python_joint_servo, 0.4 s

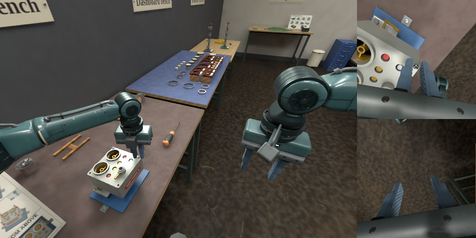R joints 112 54 -104 127 102 -85 -84, 351 -190 264, 0 1 -100, 43 90 1, 50. L joints 75 32 -82 87 77 -89 52, 506 143 137, 0 0 -100, -4 -100 0, 14. Torso joints 448. Base. Head 0 37. Camera 116 0 590, 80 0 -60, 0 -100 0
right.servo_j([1.955, 0.944, -1.822, 2.224, 1.785, -1.477, -1.458])
right.gripper.move(0.050)
left.servo_j([1.307, 0.556, -1.434, 1.517, 1.351, -1.552, 0.903])
left.gripper.move(0.014)
torso.move(0.448)
base.move(0.000, 0.000, 0.000)
head.move(-0.002, 0.646)

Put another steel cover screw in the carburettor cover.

left.servo_j([1.327, 0.572, -1.419, 1.536, 1.368, -1.580, 0.904])
